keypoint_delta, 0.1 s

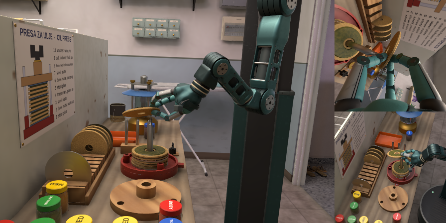R -34 172 928, -85 36 40, -20 -90 39, 4, tips 0 -16 153, 7 4 150, -7 4 149. Base. Camera 374, 1 20 98, 100 -4 0

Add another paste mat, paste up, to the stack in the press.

R522516504492477506494483496t500518491i486492490m513493491 B500500500
